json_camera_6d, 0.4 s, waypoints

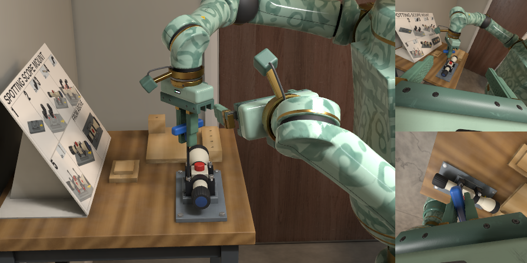R -21 14 1347, 1 93 38, -68 -27 68, 15. L 91 -42 1015, -22 -19 96, 96 -20 18, 110. Base. Camera 666, -1 -93 -37
{"right": {"position": [-0.021, 0.014, 1.347], "rotation": [-0.736, 0.264, -0.624, -0.677, -0.269, 0.685], "gripper": 0.015}, "left": {"position": [0.091, -0.042, 1.015], "rotation": [-0.156, -0.962, -0.223, 0.963, -0.198, 0.182], "gripper": 0.110}, "base": [0.000, 0.000, 0.000]}

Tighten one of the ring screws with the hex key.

{"right": {"position": [-0.021, 0.014, 1.349], "rotation": [-0.973, -0.071, 0.220, 0.231, -0.368, 0.901], "gripper": 0.000}, "left": {"position": [0.091, -0.042, 1.015], "rotation": [-0.155, -0.962, -0.222, 0.963, -0.198, 0.182], "gripper": 0.110}, "base": [0.000, 0.000, 0.000]}
